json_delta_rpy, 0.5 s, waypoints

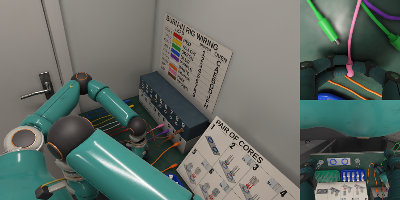R 197 -63 326, 1 0 -100, 0 100 0, 126, tips 0 -75 146, 12 74 147, -12 74 147. L 465 140 -1, 5 -13 -99, 85 52 -2, 5, tips 0 12 128, 12 -11 128, -12 -11 130. Base. Camera 169 -317 840, 43 63 -64, 85 -52 6

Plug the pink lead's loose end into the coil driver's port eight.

{"right": {"position": {"x": 0.3, "y": 0.1, "z": -0.1}}, "left": {"position": {"x": 0.2, "y": 2.4, "z": 28.8}, "rotation": {"roll": 0.1, "pitch": 0.0, "yaw": 2.3}, "grip": 0.00, "thumb": {"thumb_x": 0.0, "thumb_y": -13.0, "thumb_z": -8.9}, "index": {"index_x": 0.0, "index_y": 10.8, "index_z": -4.7}, "middle": {"middle_x": 0.0, "middle_y": 11.9, "middle_z": -6.8}}, "base": {"forward": -0.1, "left": -0.1, "turn_left": 0.0}}
